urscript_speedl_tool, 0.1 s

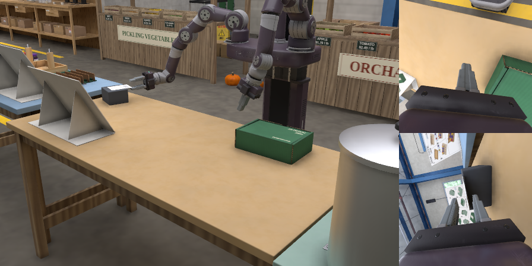R -373 581 2236, -85 9 -51, 7 100 4, 35. L 174 542 1689, -34 92 17, 70 38 -61, 0. Base. Camera 662, 0 36 93, 100 0 0

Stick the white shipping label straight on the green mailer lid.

speedl(in_tool([-0.003, 0.005, 0.059, 0.18, -0.02, -0.02]), a=5) # right
rq_move(161) # right
speedl(in_tool([0.000, 0.003, -0.001, 0.00, 0.00, 0.00]), a=5) # left
rq_move(254) # left
set_base([0.000, 0.000, 0.00])
